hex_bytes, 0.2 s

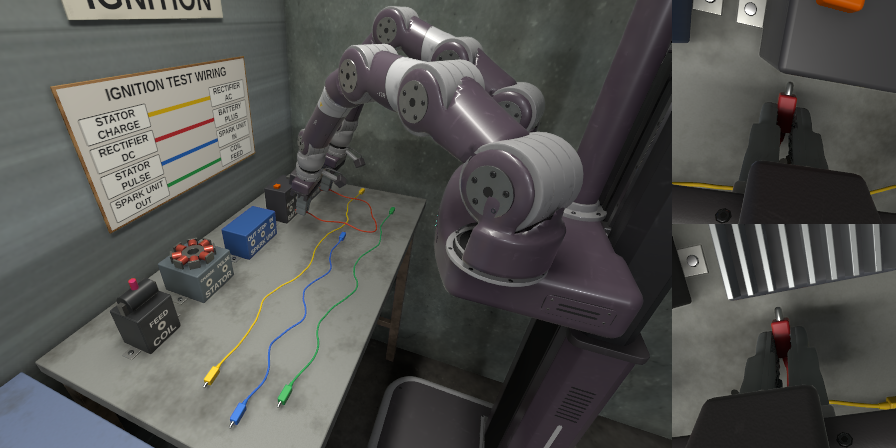R -27 481 1011, -24 97 10, 39 0 92, 12. L -91 481 861, -18 96 23, 38 -15 91, 12. Base. Camera 535, 1 53 85, 100 -1 0

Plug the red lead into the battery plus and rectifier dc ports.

86B7F882A800800800FFE877815838800800800FFF800800800
